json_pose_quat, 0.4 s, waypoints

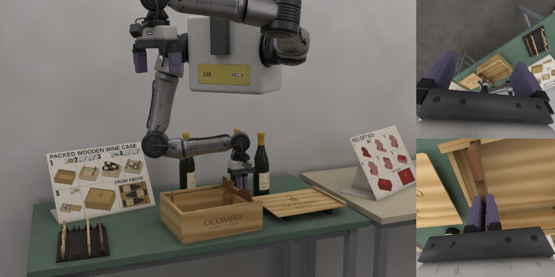R -31 5 162, 3 3 -100, 80 -59 0, 7. L 607 111 663, 0 0 -100, 0 -100 0, 94. Base. Camera 1602 873 748, -83 -52 -21, -52 85 -2
{"right": {"position": [-0.031, 0.005, 0.162], "rotation": [0.008, -0.892, -0.451, -0.021], "gripper": 0.007}, "left": {"position": [0.607, 0.111, 0.663], "rotation": [0.000, 1.000, 0.000, 0.000], "gripper": 0.094}, "base": [0.000, 0.000, 0.000]}

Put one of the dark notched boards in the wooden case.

{"right": {"position": [-0.029, 0.008, 0.110], "rotation": [-0.003, -0.893, -0.451, -0.001], "gripper": 0.000}, "left": {"position": [0.607, 0.110, 0.663]}}
